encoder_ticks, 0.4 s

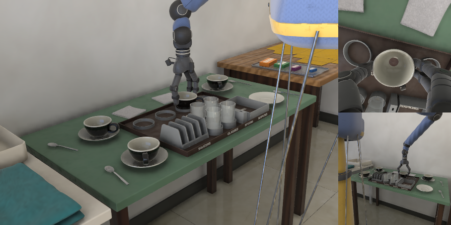R joints 68 72 -109 101 -51 -14 -135, 538 -581 63, 0 -1 -100, -34 -94 1, 94, tips 0 -62 177, 15 53 178, -15 56 178. Torso joints 923. Base. Camera 144 954 618, 27 -89 -37, -96 -27 -5
2822,2870,805,3198,1463,1885,516,94,0,-62,177,15,53,178,-15,56,178,923,0,0,2048

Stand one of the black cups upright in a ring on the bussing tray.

2841,2900,823,3224,1428,1891,548,122,0,-78,177,15,75,178,-15,74,178,924,0,0,2048
